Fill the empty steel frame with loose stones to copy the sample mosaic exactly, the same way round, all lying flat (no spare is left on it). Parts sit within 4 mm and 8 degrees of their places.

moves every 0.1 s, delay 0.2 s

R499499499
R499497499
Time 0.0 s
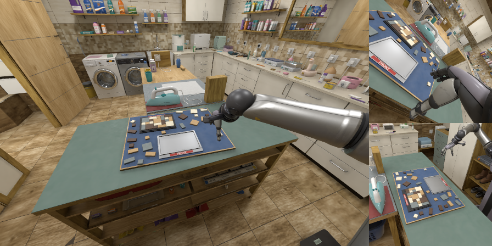C537 R530583348500600500492500600080t513490603i518589604m503590605r489590602e583536269 E495537

R499491499e500492500
R499482500e500483500
R499472500e500475500
R498467499e499471500
R498466499e500470499
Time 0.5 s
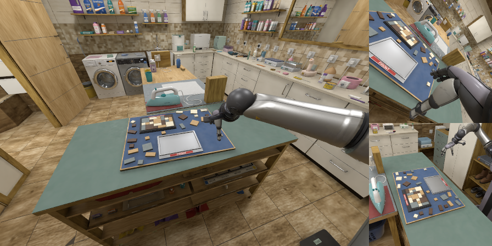C537 R530582348500600500492500600080t513490603i518589604m503590605r489590602e583535269 E495537

R499468499e500470500
R499468500e500470500
R499470500e500470500
R499470500e500470500
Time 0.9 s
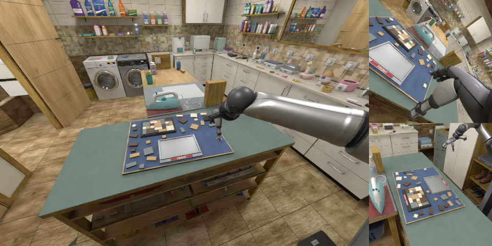C537 R530581348500600500492500600080t513490603i518589604m503590605r489590602e583534269 E495537

R499471499e500471500
R499476499e501473500
R499484499e502481500
hold
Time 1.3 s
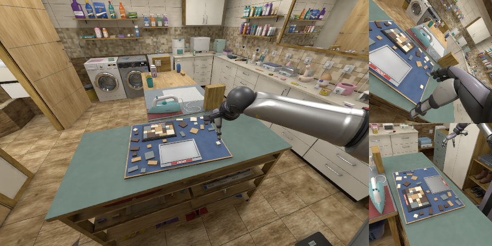C537 R530581348500600500492500600080t513490603i518589604m503590605r489590602e583534269 E495537

hold
hold
hold
hold
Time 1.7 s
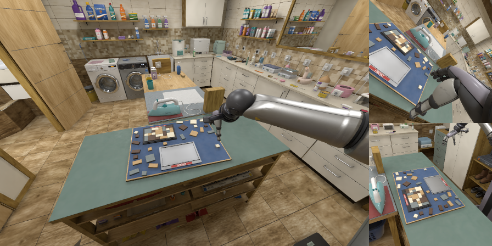C537 R530583348500600500492500600080t513490603i518589604m503590605r489590602e583536269 E495537

B501499505
B504497513
B508494524
B511491535
B514488546
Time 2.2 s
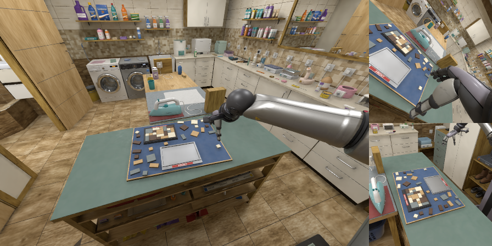C537 R530583348500600500492500600080t513490603i518589604m503590605r489590602e583536271 E495537

B517486555
B520484563
B522483569
B524482575
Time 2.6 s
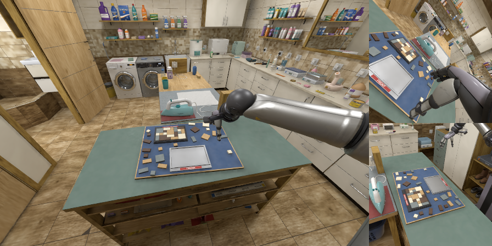C537 R530583348500600500492500600080t513490603i518589604m503590605r489590602e583536272 E495537

B525481580
B526481583
B526480584
B527480584
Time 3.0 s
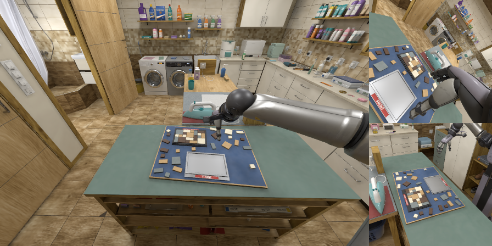C537 R530583348500600500492500600080t513490603i518589604m503590605r489590602e583536269 E495537

B526480583
B525481580
B524482575
B522484569
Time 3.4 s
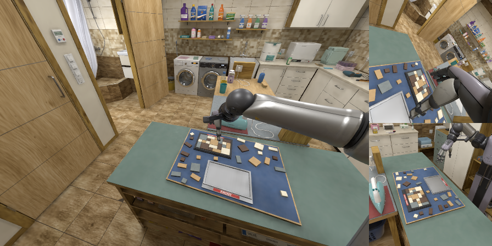C537 R530583348500600500492500600080t513490603i518589604m503590605r489590602e583536269 E495537

B519485562
B516487555
B514489545
B511491535
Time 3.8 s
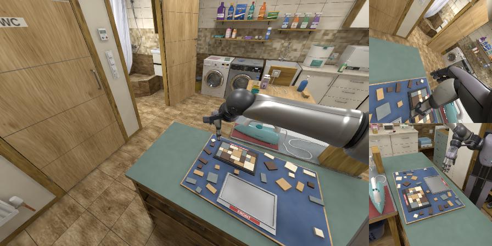C538 R530583348500600500492500600080t513490603i518589604m503590605r489590602e583536271 E495537

B507494524
B504497513
hold
hold
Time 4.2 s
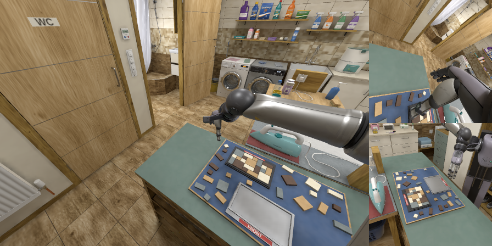C538 R530583348500600500492500600080t513490603i518589604m503590605r489590602e583536268 E495537

hold
hold
hold
hold
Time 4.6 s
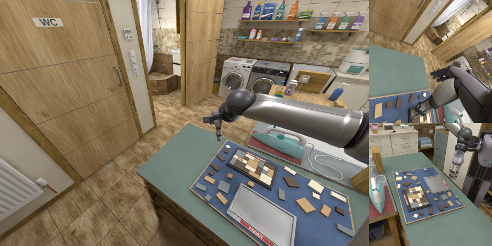C537 R530583348500600500492500600080t513490603i518589604m503590605r489590602e583536269 E495537

hold
E498501
E483505
E454513
E419523
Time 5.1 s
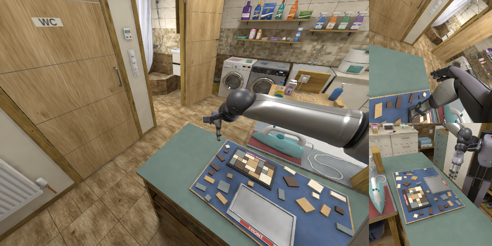C538 R526583349500600500489500599080t513490603i518589604m503590605r489590602e582536271 E493538

E388532
E368538
E364539
E376536
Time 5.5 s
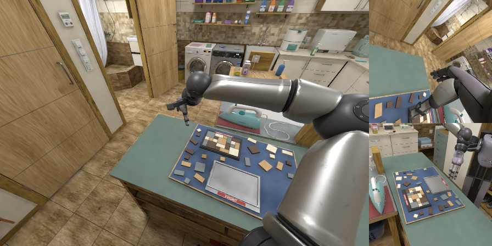C544 R480580352500600500453500588080t513490603i518589604m503590605r489590602e560533300 E472544

E403528
E439517
hold
hold
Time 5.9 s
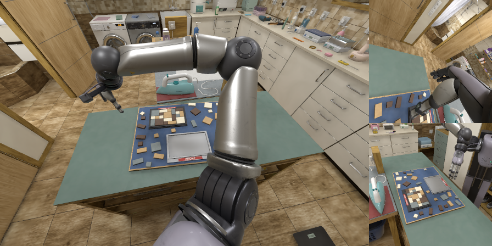C552 R427577333500600500419500559080t513490603i518589604m503590605r489590602e522530322 E446552

hold
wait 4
Ri499500500m500494500r500499500
Ri497500500m500472495r500483501
Ri496500500m501453477r501456489
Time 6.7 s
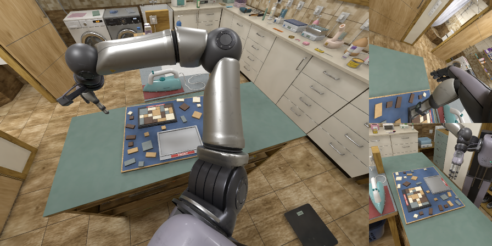C552 R423577331500600500417500556080t513490603i518589604m503590605r489590602e518530323 E443552

Ri496500500m502456463r502447464
Rm502475466r502463455
Rm501492480r501486465
Rm500498493
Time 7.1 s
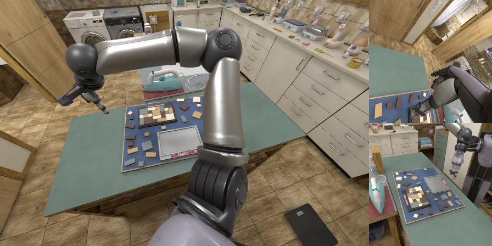C552 R423577331500600500417500556062t513490603i513589604m505540578r491539581e518530323 E443552

Rm500499495r500500495
R501500500t500504501i500496501
R506504504501502500500t500512501i500488501
R514508511502504499500i500488501
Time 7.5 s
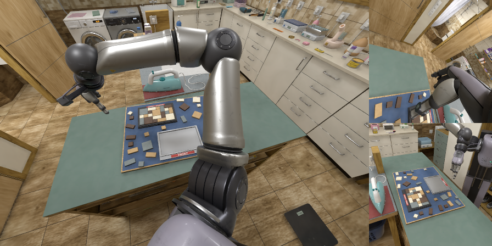C552 R423577331500600500417500556060t513489603i513587604m505537564r491534556e518530323 E443552

R525516522503508498500t500504501i500497500r500500499
R536522531503511497500t500507501i500497500m500500499r500500498
R547529541504514496500t500505500i500498500m501500500r500500499
R554534547505516495500t500504500i500497500m500500499e539535512
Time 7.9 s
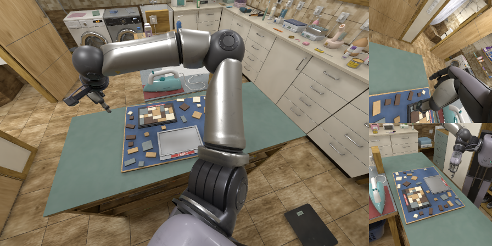C552 R428580335501600502420500560045t513499605i513577606m505536562r491534556e523533325 E443552

R558537551505518495500t500505500i500495500m500500498r500500499e541549514
R560539553506519494500t500498499i500502499m500500501r500500501e540558513
R561540554505519494500t500502500i500499500m500500501e538562509
R561540554505519493500t500499499i500501499e535562504
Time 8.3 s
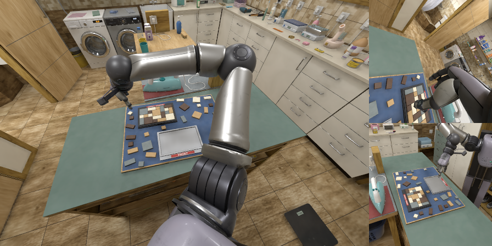C552 R444590350506600506431500572036t513506605i513572606m505536561r491534554e535546328 E443552

R562540554505520493500t500502500i500497500
R562540554505520493500t500506500i500493500m500500498r500500498
R563540555505520492500t500499500i500501500m500501500r501500500
R562540555504519492500t500498500m500500501
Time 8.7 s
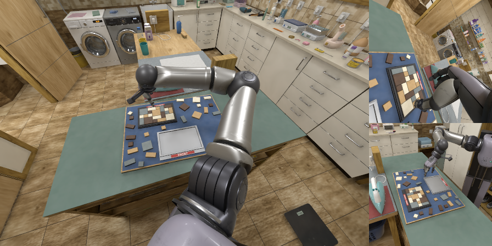C552 R463603366514599508447500585035t513506605i513572605m505536562r491534556e546564329 E443552

R562540556504519492500m500500501r500500501
R562540556503519492500
R562540556503519492500
R563539556502519492500
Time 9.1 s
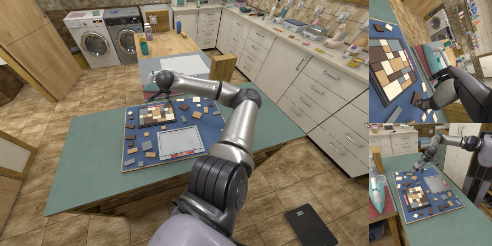C552 R485617386524597508468500595037t513505605i513573605m505537562r492534555e550574326 E443552

R562539556502519492500
R562538556502519492500
R558535553502518492500
R552530549502516493500
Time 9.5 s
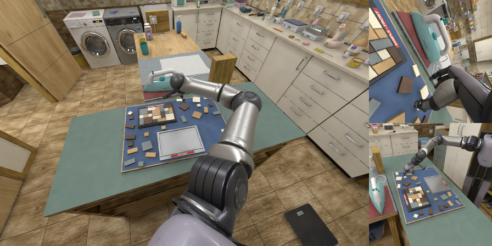C552 R505630402533594503487502599037t513505605i513573605m505537562r492534555e548571328 E443552

R541527540502513494500
R529524530502509496500
R516517519502505498500
hold
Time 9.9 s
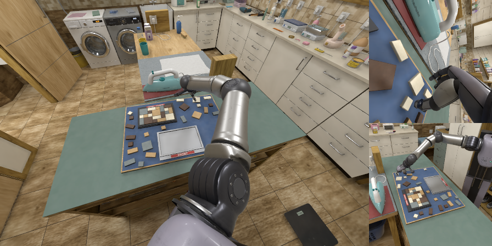C552 R519639414540592498502502600037t513505605i513573605m505537562r492534555e534565333 E443552

R502503503501501500500
hold
hold
hold
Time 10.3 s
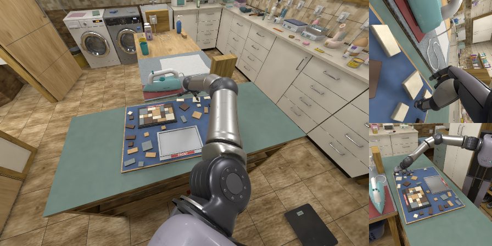C552 R522642418540591498505500600037t513505605i513573605m505537562r492534555e530566334 E443552

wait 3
R499498498
hold
hold
R500498498
hold
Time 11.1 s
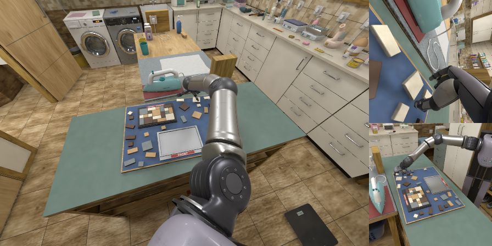C552 R522642418540591498505500600037t513505605i513573605m505537562r492534555e530566334 E443552

hold
hold
R499500499
R498502499
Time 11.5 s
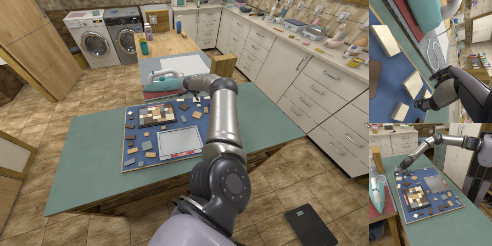C552 R522642418540591498505500600037t513505605i513573605m505537562r492534555e531566334 E443552

R496504499500501500500
R496505499
R495505499
R495506499501501500500
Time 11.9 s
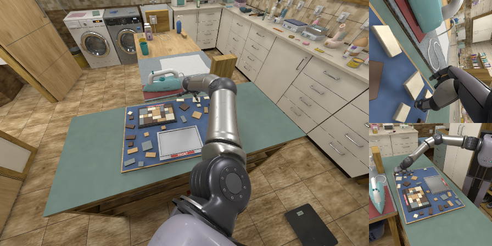C552 R521643418541591497506500600037t513505605i513573605m505537562r492534555e529566334 E443552

R496506499
R497506499
R498506499
R499507499
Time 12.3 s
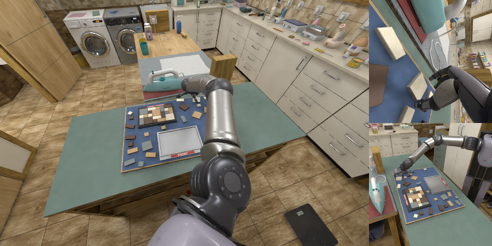C552 R520645418540591498507500600037t513505605i513573605m505537562r492534555e527567335 E443552

R500506499
R500505499
R500504499
R500503498
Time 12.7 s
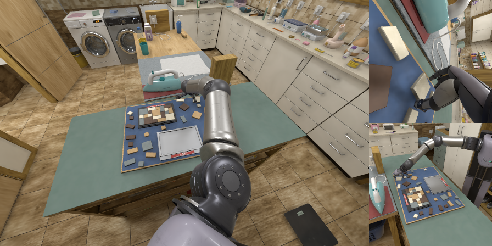C552 R520648418540591498507500600037t513505605i513573605m505537562r492534555e525568335 E443552

R500502498
R500502499
R500502499
R500502499
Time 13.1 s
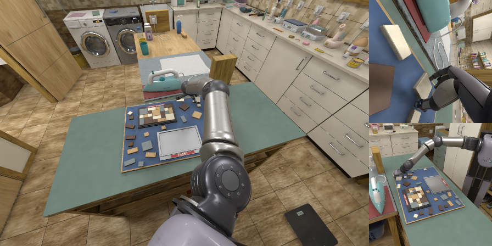C552 R520649418540591498507500600037t513505605i513573605m505537562r492534555e525569335 E443552

R500502498
R500502498
R500502499
R500503499
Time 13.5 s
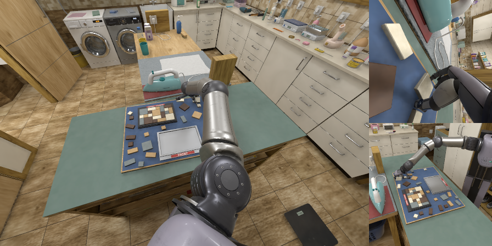C552 R520650418540591498507499600037t512505605i513573605m505537562r492534555e524569335 E443552

R500499499
hold
hold
hold
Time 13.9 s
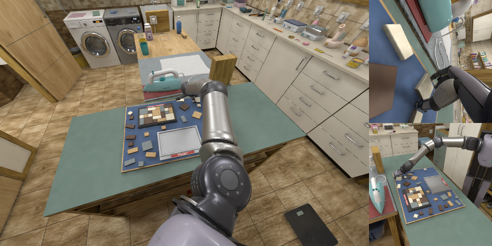C552 R520650418540591498507500600037t512505605i513573605m505537562r492534555e524570335 E443552

hold
Rt501500500
Rt501503500i500497500
Rt501505500i500495500
Rt500505500
Ri500495500
Rt500504500i500496500
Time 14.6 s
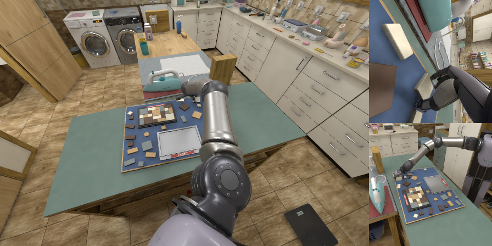C552 R520650418540591498507500600033t512507605i513570605m505537562r492534555e524570335 E443552

Rt501501500i500498500
Rt501505500i501494500m500500499r500500499
Rt501510499i501490499m500500497r500500497
Rt501512499i501489499
R500495498t501513499i501488499m500500497
R499491498500501500500i501487499m500500497r500500498
R496483492500504500500r500500498
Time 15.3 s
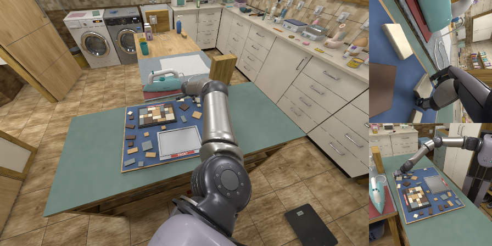C552 R520650418540591498507500600031t512509604i513568605m505537560r492534553e524569335 E443552

R491477483500508500500m500500497r500500498
R483476469500515500500
R475480456500522500500m500500498r500500498
R467486443500529500500m500500498
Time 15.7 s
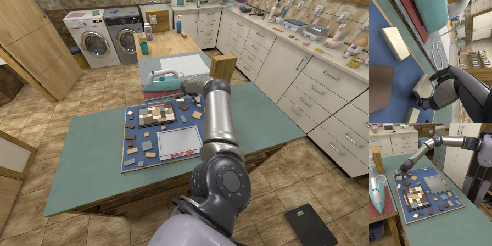C552 R518644414540592495514500599030t513509604i513567606m505537556r492534551e527565334 E443552

R461492433499534499500
R458495427499537499500m500501498r500501498
R457497424499539499500
R457498422499539499500
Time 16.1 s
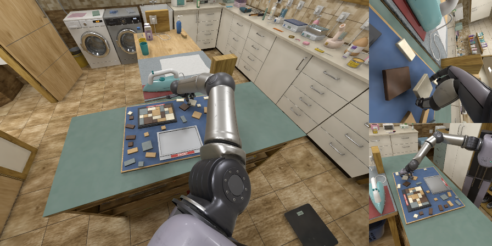C552 R508641398537592484540500592030t513509605i513567606m505537554r492534549e525560334 E443552

R457499421499539499500
R457499421499539499500r500501499
R458499422499539499500
R460499426499537499500
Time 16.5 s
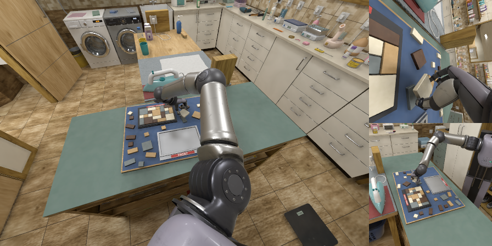C552 R495641375527592471573500568031t513509605i513567606m505538553r492535548e516558335 E443552

R464499432499534500500
R470501444499528500500
R477502456499522500500
R485503472499514500500
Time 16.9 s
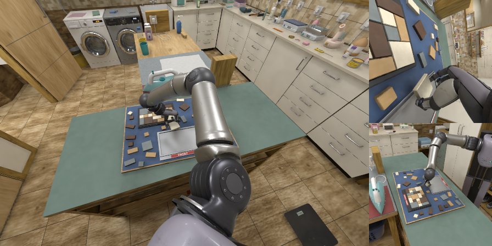C552 R482641353515592463593500536031t513509605i513567606m505538553r492536547e510558334 E443552

hold
R497500493
hold
R500499498
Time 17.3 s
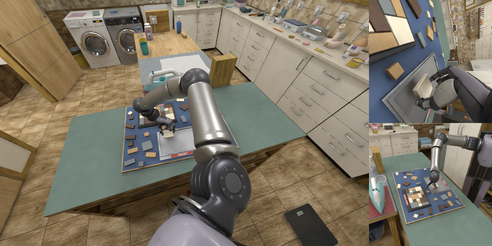C552 R477642345509591460598500521031t513509605i513567606m505538553r492536547e508558334 E443552

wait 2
R498499500
R497499500
R496500501
R496500501
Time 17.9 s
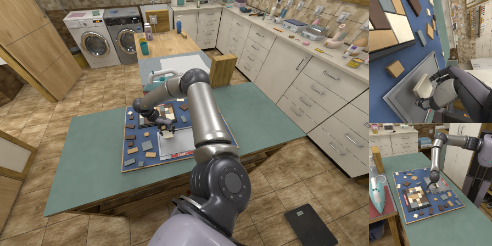C552 R477642344508591460598500521031t513509605i513567606m505538553r492536547e507558334 E443552

hold
hold
hold
hold
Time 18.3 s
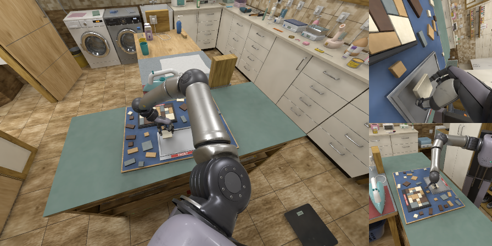C552 R476642345508591460598500521031t513509605i513567606m505538553r492536547e506559334 E443552

R499505500
R499510500
R499513500
R499513500
R500510499
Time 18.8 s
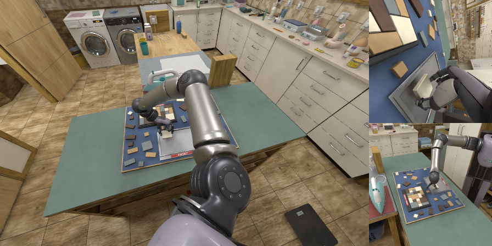C552 R476644345509591460598500521031t513509605i513567606m505538553r492536547e505560334 E443552

R500507499
hold
hold
hold
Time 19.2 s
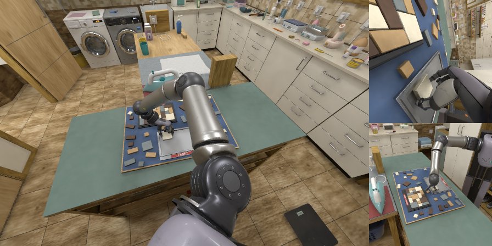C552 R476647345509591460598500521031t513509605i513567606m505538553r492536547e504562334 E443552

hold
hold
R500500499
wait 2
Rt500506500i500494500
Rt500501500i501500500
Rt500498500i500502500
Rt500497500i500503500
Rt500496500i500504500
Rt500496500i500507500m500499502r500499502
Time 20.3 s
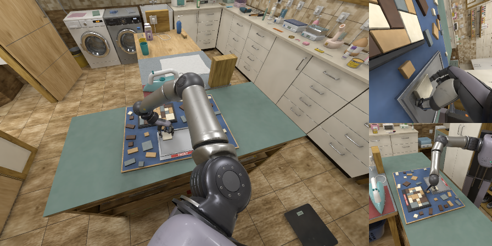C552 R476648345509591460598500521034t512506605i513569606m505538553r492536547e503562334 E443552

Rt500498500i500507500m500500505r500499504
Ri500507499m500500505r500499504
R501499497500501501500m500500505r500499505
R501497493500501503500t500504500i500499500m500499505r500499505
R501496491499501505500t500501500i500498500
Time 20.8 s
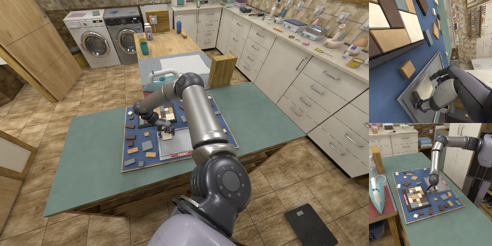C552 R476648345509591460598500521040t512504605i512576605m505537558r492535550e504562334 E443552

R500495492499500506500r500500503
R497496495499500506500m500500501
R492497498t500499500
R489498499
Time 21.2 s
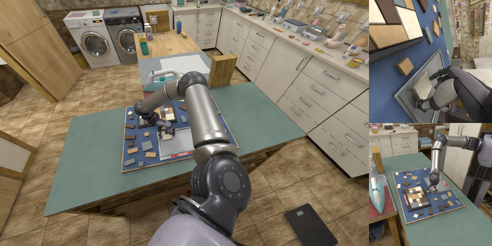C552 R475647343503591459598506520038t512505605i513575605m505536562r492534556e507560334 E443552

R486499499
R486499499
R487499499
R490499498
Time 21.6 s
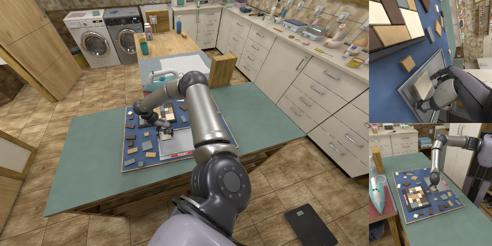C552 R472646343501591459598508520039t512504605i512575605m505536562r492534556e505561334 E443552

hold
R498498499i500498501
R502497500
R505491500i500495501
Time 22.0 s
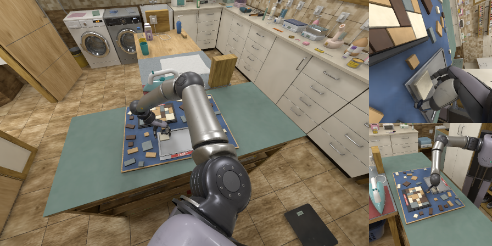C552 R469646343502591459598507520040t512504605i512578605m505536562r492534556e503561334 E443552

R506483500i501495500
R505481500
R503485500i501500500
Ri500502500
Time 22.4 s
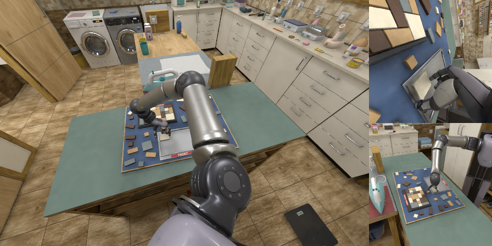C552 R471644343501591459598508520038t513504605i513573606m505536562r492534556e506559334 E443552

hold
hold
hold
R488499492504499500500t500499500i499501500
